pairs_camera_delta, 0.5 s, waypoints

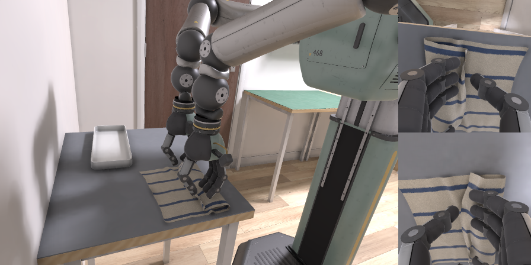R -54 78 702, -9 93 36, 91 -7 41, 14, tips 0 -17 145, 23 15 147, 0 15 147, -23 15 147. L 3 132 581, -9 93 36, -91 7 -41, 15, tips 0 17 145, 23 -15 146, 0 -15 147, -23 -15 147. Base. Camera 380, 9 -93 -36

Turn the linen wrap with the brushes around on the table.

R: position x=-37 y=+10 z=-14 grip=+9 thumb thumb_x=+0 thumb_y=-6 thumb_z=+0 index index_x=+0 index_y=+6 index_z=+0 middle middle_x=+0 middle_y=+6 middle_z=+0 ring ring_x=+0 ring_y=+6 ring_z=+0 | L: position x=-36 y=+11 z=-14 grip=+10 thumb thumb_x=+0 thumb_y=+6 thumb_z=+0 index index_x=+0 index_y=-6 index_z=+0 middle middle_x=+0 middle_y=-6 middle_z=+0 ring ring_x=+0 ring_y=-6 ring_z=+0 | base forward=+0 left=+0 turn_left=+0.0
